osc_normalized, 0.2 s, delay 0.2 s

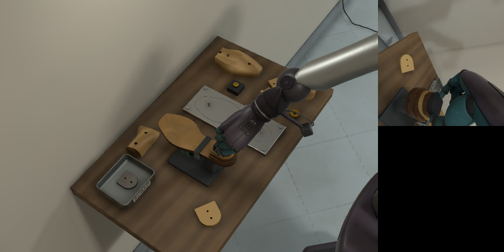R 484 98 166, 58 1 -82, -1 100 1, 21, tips 14 21 124, 15 68 125, 7 45 63, -10 43 56, -22 41 50. Camera 115 662 1158, 38 -45 -80, -81 -59 -5

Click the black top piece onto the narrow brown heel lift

[-0.002, 0.001, 0.009, 0.000, 0.000, 0.000, 0.88, 0.000, 0.000, 0.000, 0.000, 0.000, 0.000, 0.000, 0.000, 0.000, 0.000, 0.000, 0.000, 0.000, 0.000, 0.000]
